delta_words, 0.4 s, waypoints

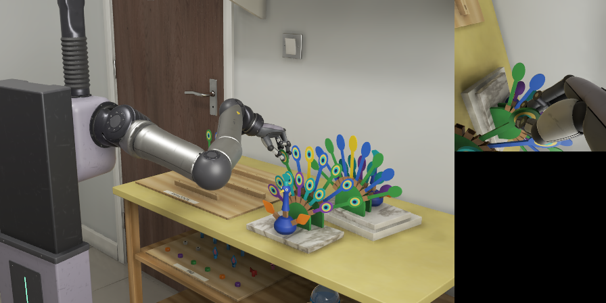R 155 472 1613, 47 84 -26, 70 -18 69, 0, tips 12 34 103, 20 42 105, 5 44 105, -9 35 47. Base. Camera 660, 0 27 96, 100 1 0

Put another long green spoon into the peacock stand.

R up 4 away 2 tipaway 0t506534477i494480489m498483489r500500500 B500500500
